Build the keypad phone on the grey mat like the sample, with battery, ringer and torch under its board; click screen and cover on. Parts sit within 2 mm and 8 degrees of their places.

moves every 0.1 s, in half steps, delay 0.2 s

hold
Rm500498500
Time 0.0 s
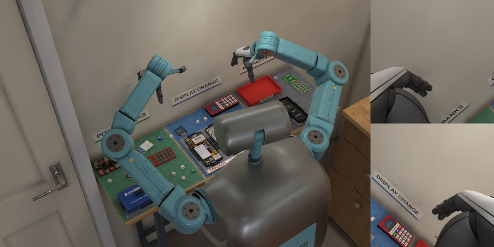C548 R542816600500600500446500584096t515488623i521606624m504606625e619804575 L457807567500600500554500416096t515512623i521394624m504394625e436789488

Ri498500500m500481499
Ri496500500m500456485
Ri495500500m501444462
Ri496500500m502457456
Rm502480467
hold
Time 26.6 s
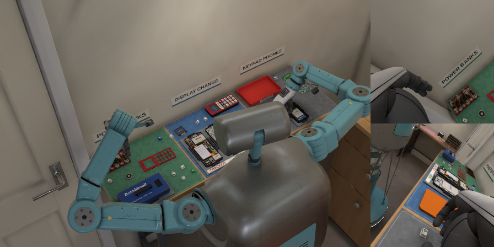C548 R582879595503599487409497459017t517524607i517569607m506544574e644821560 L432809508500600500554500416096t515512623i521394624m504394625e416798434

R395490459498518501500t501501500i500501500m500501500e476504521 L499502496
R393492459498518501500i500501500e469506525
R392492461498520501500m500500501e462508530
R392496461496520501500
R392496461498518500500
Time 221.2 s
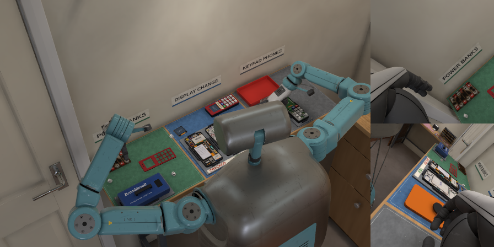C548 R575877598498600497407497464006t518532606i518562608m506543574e644818560 L431809505500600500554500416096t515512623i521394624m504394625e416799429

R390494469500526502500
R390494469500526500500
R393496467500526500500
R391498467500526502500
R391500467500526502500
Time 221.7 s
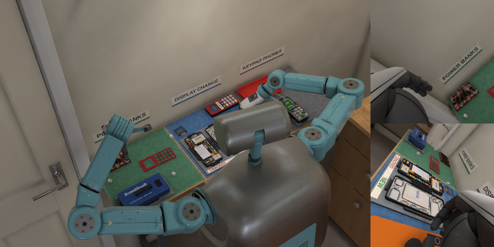C548 R546875589497600498401497487006t518532606i518562608m506543574e635818567 L431809505500600500554500416096t515512623i521394624m504394625e416800429

R391500467500526500500
R394500463500528500500e410496537
R395502457500528502500e405498532
R401504451500528502500
R405508443500528500500
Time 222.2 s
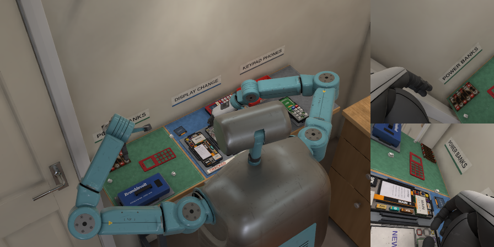C548 R518875580497600498401497510006t518532606i518562608m506543574e615818577 L431809505500600500554500416096t515512623i521394624m504394625e416799429

R409508434502528500500
R416506425502528500500
R424508417500528502500e386520492
R429510414500528502500e383518481
R433514415500526500500e384522471
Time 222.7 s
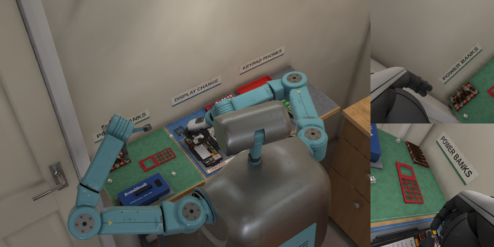C548 R493877563497600500406497534006t518532606i518562608m506543574e586822581 L431809505500600500554500416096t515512623i521394624m504394625e416799429

R436516416500524500500e388524462
R448518429500522500500e409522461
R460518445500516500500
R476516465502510500500
R488514483
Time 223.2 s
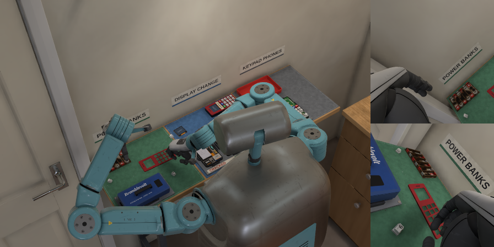C548 R477881541497600500416497555006t518532606i518562608m506543574e557827572 L431809505500600500554500416096t515512623i521394624m504394625e416800429

R495510495500502500500
hold
hold
hold
R500504498
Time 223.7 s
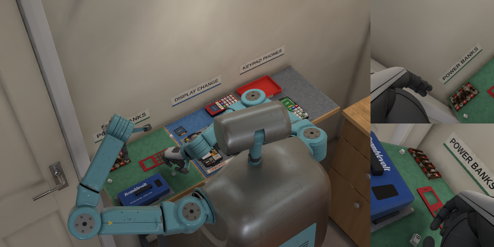C548 R473883536497600501419497559006t518532606i518562608m506543574e551830568 L431809505500600500554500416096t515512623i521394624m504394625e416800429

R499508496501500502500
R498514493
R498518493502498500500
R498520493502498500500
R499520496502500500500
R500514500
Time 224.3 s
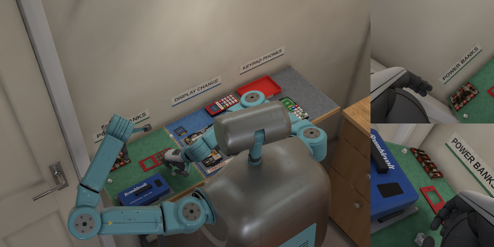C548 R473886535496600502419495559006t518532606i518562608m506543574e551832567 L431809505500600500554500416096t515512623i521394624m504394625e416800429

R500508500
R500504500
hold
hold
Rt500505500i500495500
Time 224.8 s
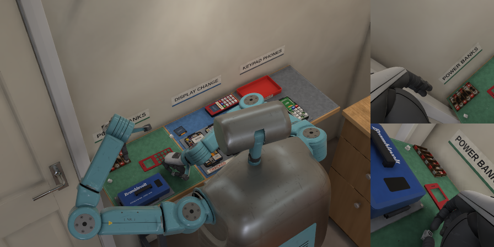C548 R473889534496600503419495559006t518532606i518562608m506543574e550834566 L431809505500600500554500416096t515512623i521394624m504394625e416800429

hold
Ri500495500
Rt500499500i500499500
Rt500500499i500497498
Rt500502498i501495497m500500497
Rt500503498i501495497
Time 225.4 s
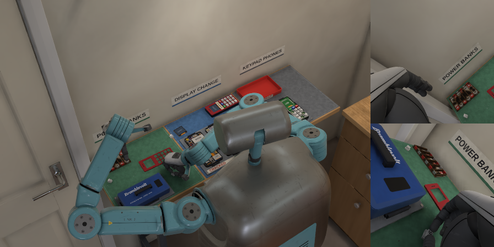C548 R473889534496600503419495559001t518535607i518559609m506543574e550834566 L431809505500600500554500416096t515512623i521394624m504394625e416800429

Rt501505497i501494497m500500497
Ri501495498m500500497
Rm500500497
Rm500500497
R500496500m500500497
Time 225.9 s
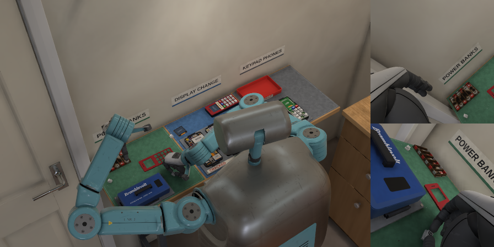C548 R473889534496600503419495559002t518534606i518557608m506543570e550834566 L431809505500600500554500416096t515512623i521394624m504394625e416800429

R500490500
R505480505500498500500m500500497
R511472515500496500500
R523470532500492500500e536472528
R537470550500488500500m500501498e561468538
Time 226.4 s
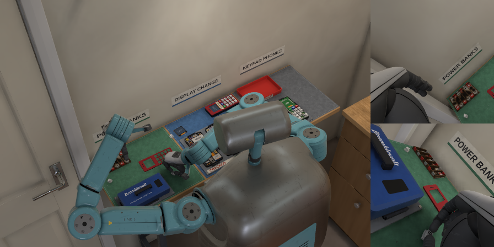C548 R473887535496600503419495558001t518534606i519557608m506543566e551833567 L431809505500600500554500416096t515512623i521394624m504394625e416800429

R551476570498484500500e586470544
R560482583498480500500e607472543
R567488589498478500500e617474535
R570490590498476500500e617474525
R575490587499476498500e616474514
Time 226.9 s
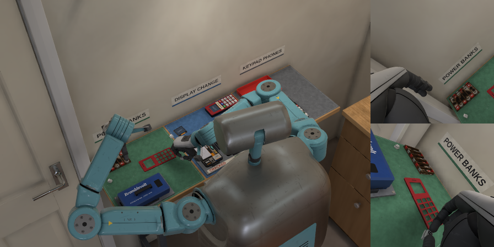C548 R483880550495600502412495548002t518534606i519557608m506544563e569825577 L431809505500600500554500416096t515512623i521394624m504394625e416800429

R579490581499476498500e610472505
R585490573498476500500e609472494
R591492564498476500500
R597492557500476498500
R601492548500476498500
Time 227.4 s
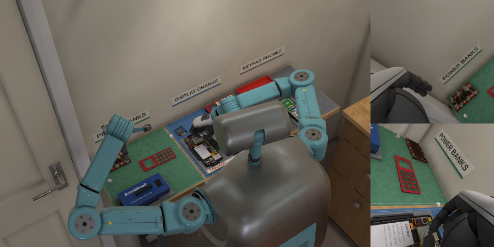C548 R503878572496600499404496528002t518534606i519557608m506544563e599818581 L431809505500600500554500416096t515512623i521394624m504394625e416800429

R605492541499476498500
R607492535499476498500
R607494533500474498500
R610496531500474498500
R610496531499476498500
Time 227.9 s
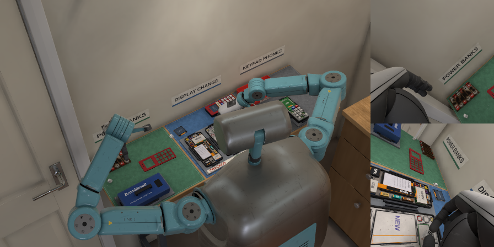C548 R530875585497600498400497507002t518534606i519557608m506544563e625816573 L431809505500600500554500416096t515512623i521394624m504394625e416799429

R608498529499476498500
R608500529499474496500
R610500531501474496500
R610500531500476498500
R610504531500476498500
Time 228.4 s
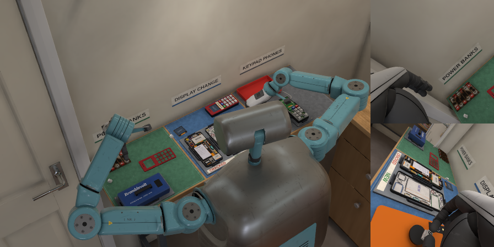C548 R559875594499600497401498485002t518534606i519557608m506544563e641816563 L431809505500600500554500416096t515512623i521394624m504394625e416799429

R608506531500476498500
R608506531499476498500
R606508530499476496500
R600512529501478496500
R585514523501480496500
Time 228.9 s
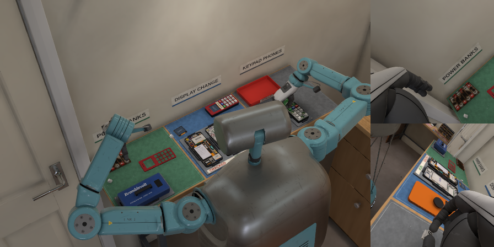C548 R588875603500600497407499464002t518534606i519557608m506544563e646816558 L431809505500600500554500416096t515512623i521394624m504394625e416799429

R565516518500484498500
R542516513500490498500e491498510
R521514507
R505508503
hold
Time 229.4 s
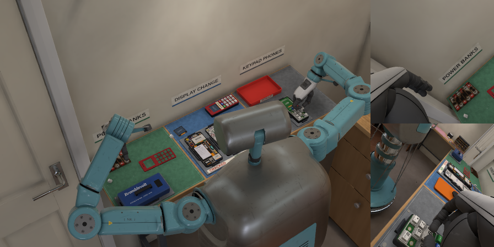C548 R608879608501600497413499450002t518534606i519557608m506544563e644817559 L431809505500600500554500416096t515512623i521394624m504394625e416799429

R500502500
hold
hold
R500502498500498502500
R502506499496498507500
R505510497494500515500
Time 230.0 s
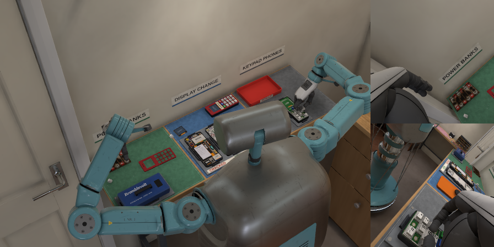C548 R609880609502600497414500450002t518534606i519557608m506544563e644817560 L431809505500600500554500416096t515512623i521394624m504394625e416799429

R505514495491500518500
R505514495492498516500
R505514497495498513500
R503512497496500507500
R500510498
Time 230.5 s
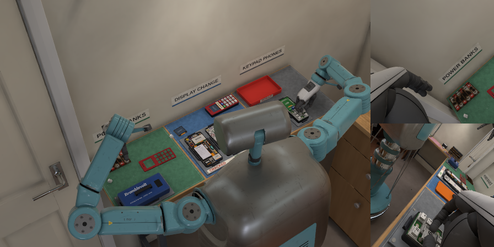C548 R609882608490599492415487449002t518534606i519557608m506544563e642819561 L432809505500600500554500416096t515512623i521394624m504394625e416799429

R500508500
hold
hold
hold
hold
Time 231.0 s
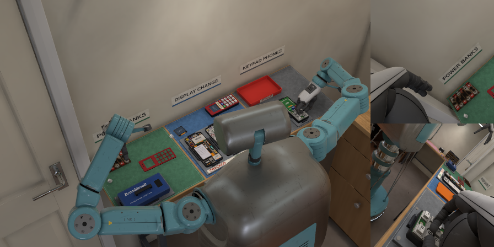C548 R609885607487599490415483449002t518534606i519557608m506544563e641820562 L431809505500600500554500416096t515512623i521394624m504394625e416799429

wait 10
Rt500505498
Rt500502499i500497499
Rt500499500i500501500
hold
Rt500498500i500502500
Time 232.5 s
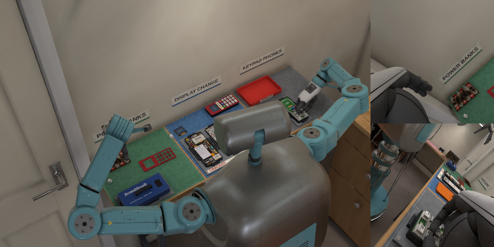C548 R609885607487599490415484449002t518534606i518557608m506544563e641820562 L431809505500600500554500416096t515512623i521394624m504394625e416799429

Ri500504500m500500502
Rt500499500m500499505
R500498500m500499505
R500492500t500501500m500500506
R500484500m500500506
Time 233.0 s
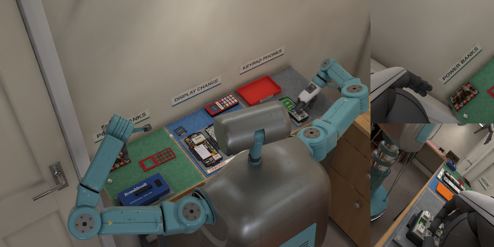C548 R609885607487599490415484449006t518532606i519561608m506544566e641820562 L431809505500600500554500416096t515512623i521394624m504394625e416799429

R500476500
R500474500m500500503
R500474500m500500502
R500482500
Ri499499499
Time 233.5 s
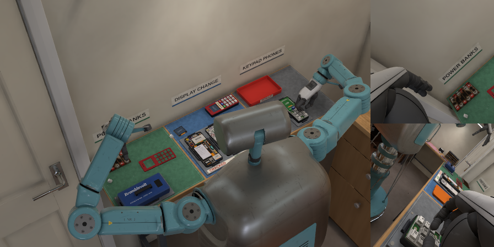C548 R609880607487599490415484449005t518533606i519562608m506543573e642819561 L431809505500600500554500416096t515512623i521394624m504394625e416799429

hold
hold
B500502500
R500500500 B499511500
B498525500
B498540500
